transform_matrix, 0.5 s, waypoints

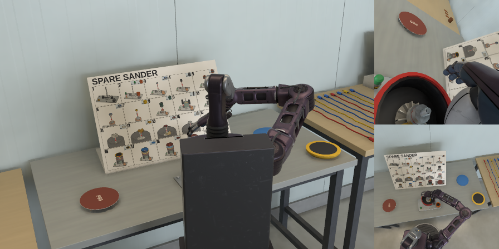R 435 -10 180, 0 0 -100, 18 98 0, 81, tips 13 -26 94, 17 105 94, 3 106 95, -11 107 91, -25 103 73. Base. Camera -1098 161 952, 91 -6 -42, -8 -100 -4
matrix: -0.984 0.179 -0.001 0.435 0.179 0.984 -0.002 -0.010 0.001 -0.002 -1.000 0.180; gripper: 0.081; thumb: 0.013 -0.026 0.094; index: 0.017 0.105 0.094; middle: 0.003 0.106 0.095; ring: -0.011 0.107 0.091; little: -0.025 0.103 0.073
base: 0.000 0.000 0.000

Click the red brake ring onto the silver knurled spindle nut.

matrix: -0.984 0.179 0.005 0.436 0.179 0.984 0.013 -0.009 -0.003 0.014 -1.000 0.166; thumb: 0.013 -0.028 0.092; index: 0.017 0.106 0.093; middle: 0.003 0.106 0.094
